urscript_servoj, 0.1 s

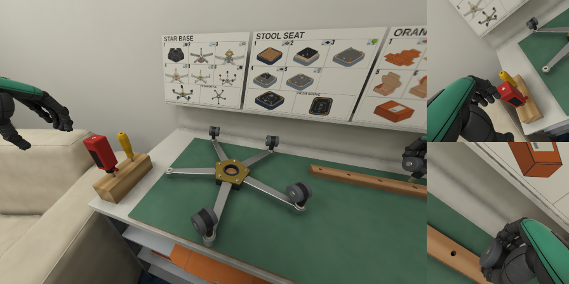R joints 116 77 -100 53 96 -61 -7, 546 -668 121, -6 4 -100, 95 -30 -7, 41, tips 16 19 124, 21 76 125, 5 74 126, -12 75 121, -28 71 109. L joints 130 88 -84 113 96 -85 15, 461 364 283, -1 0 -100, -98 20 1, 62, tips 15 -8 124, 21 -85 126, 4 -85 125, -12 -86 122, -27 -88 109. Torso joints 172. Base. Head 0 20. Camera 192 0 435, 84 0 -54, 0 -100 0
servoj([2.0183, 1.3389, -1.7443, 0.9249, 1.6721, -1.0673, -0.1295]) # right
rq_move(145) # right
set_thumb([0.016, 0.019, 0.124]) # right
set_index([0.021, 0.076, 0.125]) # right
set_middle([0.005, 0.074, 0.126]) # right
set_ring([-0.012, 0.075, 0.121]) # right
set_little([-0.028, 0.071, 0.109]) # right
servoj([2.2768, 1.5307, -1.4626, 1.9636, 1.6669, -1.4912, 0.2682]) # left
rq_move(91) # left
set_thumb([0.015, -0.008, 0.124]) # left
set_index([0.021, -0.085, 0.126]) # left
set_middle([0.004, -0.085, 0.125]) # left
set_ring([-0.012, -0.086, 0.122]) # left
set_little([-0.027, -0.088, 0.109]) # left
set_torso([0.172])
set_base([0.000, 0.000, 0.0000])
set_head([0.0015, 0.3519])

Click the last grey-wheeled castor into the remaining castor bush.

servoj([2.0311, 1.4016, -1.7266, 1.1633, 1.5791, -1.0909, 0.0224]) # right
rq_move(185) # right
set_thumb([0.018, 0.063, 0.106]) # right
set_index([0.020, 0.050, 0.118]) # right
set_middle([0.005, 0.060, 0.122]) # right
set_ring([-0.012, 0.070, 0.120]) # right
set_little([-0.027, -0.087, 0.109]) # left
set_base([0.000, 0.000, 0.0003])
